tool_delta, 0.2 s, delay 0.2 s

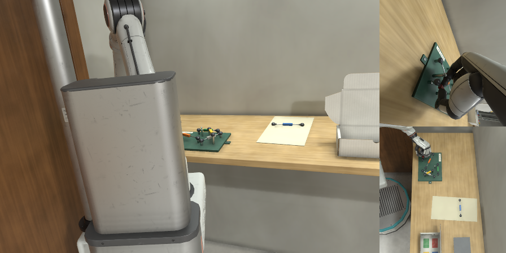R -111 459 1253, 49 83 -27, 53 -4 85, 0, tips 24 51 154, 26 80 157, 9 64 88, -14 61 79, -31 59 72. Camera 496, -3 31 95, 99 11 0

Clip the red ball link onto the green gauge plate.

R505500507t501505498i501495498m500500500r499500501l500500500
